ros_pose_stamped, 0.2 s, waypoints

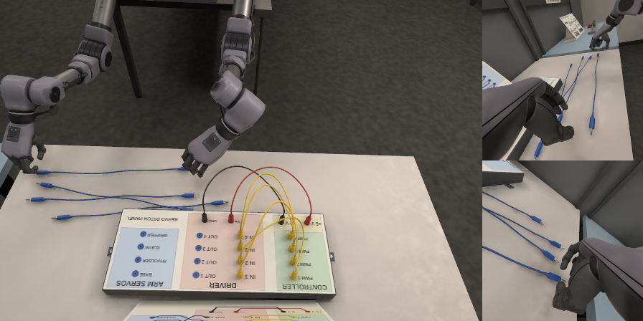R 676 -381 34, -1 0 -100, 99 -14 -1, 12, tips 16 27 108, 23 65 109, 5 44 75, -11 40 67, -27 38 60. L 689 95 107, -20 -22 -96, -67 74 -3, 32, tips 15 -24 125, 23 -70 125, 5 -70 125, -13 -70 122, -33 -71 109. Base. Camera 1253 194 839, -61 3 -79, -1 100 4
right_pose: {position: {x: 0.6760, y: -0.3814, z: 0.0341}, orientation: {x: -0.756, y: -0.655, z: 0.002, w: 0.002}}
right_gripper: {position: 0.0123}
right_thumb: {thumb_x: 0.0156, thumb_y: 0.0272, thumb_z: 0.1082}
right_index: {index_x: 0.0225, index_y: 0.0651, index_z: 0.1093}
right_middle: {middle_x: 0.0050, middle_y: 0.0437, middle_z: 0.0747}
right_ring: {ring_x: -0.0113, ring_y: 0.0398, ring_z: 0.0666}
right_little: {little_x: -0.0270, little_y: 0.0377, little_z: 0.0598}
left_pose: {position: {x: 0.6892, y: 0.0949, z: 0.1068}, orientation: {x: 0.353, y: -0.924, z: 0.066, w: 0.134}}
left_gripper: {position: 0.0317}
left_thumb: {thumb_x: 0.0150, thumb_y: -0.0235, thumb_z: 0.1246}
left_index: {index_x: 0.0226, index_y: -0.0701, index_z: 0.1253}
left_middle: {middle_x: 0.0050, middle_y: -0.0703, middle_z: 0.1252}
left_ring: {ring_x: -0.0128, ring_y: -0.0701, ring_z: 0.1218}
left_little: {little_x: -0.0331, little_y: -0.0709, little_z: 0.1093}
base: {forward: 0.0000, left: 0.0000, turn_left: 0.000}

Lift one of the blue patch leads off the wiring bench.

right_pose: {position: {x: 0.6827, y: -0.3800, z: 0.0202}, orientation: {x: -0.752, y: -0.659, z: 0.002, w: 0.001}}
right_thumb: {thumb_x: 0.0155, thumb_y: 0.0269, thumb_z: 0.1081}
right_index: {index_x: 0.0225, index_y: 0.0648, index_z: 0.1095}
right_middle: {middle_x: 0.0050, middle_y: 0.0437, middle_z: 0.0748}
right_ring: {ring_x: -0.0112, ring_y: 0.0402, ring_z: 0.0659}
right_little: {little_x: -0.0265, little_y: 0.0373, little_z: 0.0596}
left_pose: {position: {x: 0.6891, y: 0.0951, z: 0.1068}, orientation: {x: 0.353, y: -0.924, z: 0.066, w: 0.134}}
left_gripper: {position: 0.0316}
left_thumb: {thumb_x: 0.0151, thumb_y: -0.0233, thumb_z: 0.1247}
left_index: {index_x: 0.0228, index_y: -0.0704, index_z: 0.1254}
left_middle: {middle_x: 0.0050, middle_y: -0.0704, middle_z: 0.1252}
left_ring: {ring_x: -0.0128, ring_y: -0.0702, ring_z: 0.1211}
left_little: {little_x: -0.0330, little_y: -0.0712, little_z: 0.1090}
